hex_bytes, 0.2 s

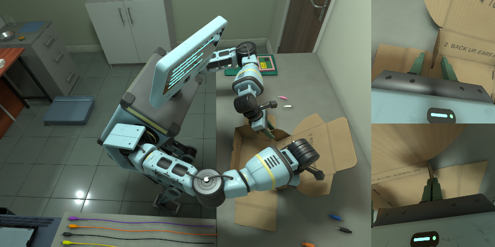R 282 856 409, -11 99 3, -23 0 -97, 2. L 305 862 652, 61 78 -14, -23 0 -97, 42. Base. Camera 927, -7 76 65, 100 9 0

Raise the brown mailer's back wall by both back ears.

7927FC8247FD997803FFF68B7FF7437FD7768059EB800800800
